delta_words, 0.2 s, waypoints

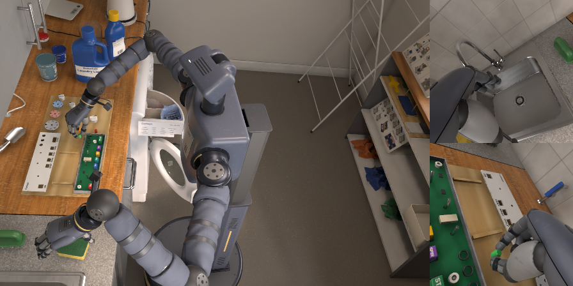R -395 1356 1143, -3 100 -7, -68 -7 -73, 2, tips 15 35 124, 16 59 125, 7 44 72, -9 40 64, -22 40 57. L -253 1029 496, 0 100 0, 99 0 17, 96, tips 15 12 123, 21 -106 124, 4 -106 125, -13 -107 122, -28 -104 102. Base. Camera 1431, 10 76 65, 99 -13 0

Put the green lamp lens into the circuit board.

R right 27 down 11 near 16 tipnear 1 ccw 13 tipleft 2 close 1t500501500i500499500m500500500r500500500l500500500 L right 0 B500500500
